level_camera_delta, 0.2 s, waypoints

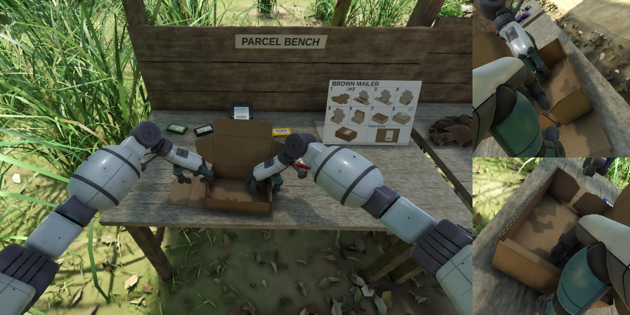R 116 739 540, 9 100 -2, -99 9 9, 50, tips 21 23 153, 30 93 155, 6 93 154. L -151 678 535, 12 99 1, -99 12 0, 17, tips 25 -32 134, 26 -84 136, 8 -54 93. Base. Head 0 46. Camera 766, 0 72 70, 100 0 0

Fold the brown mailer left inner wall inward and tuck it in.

R501512500500500497507t500501500i499513500m500499500 L405546526499500499499t499500500i500499500m500500500 B500500500 E499500
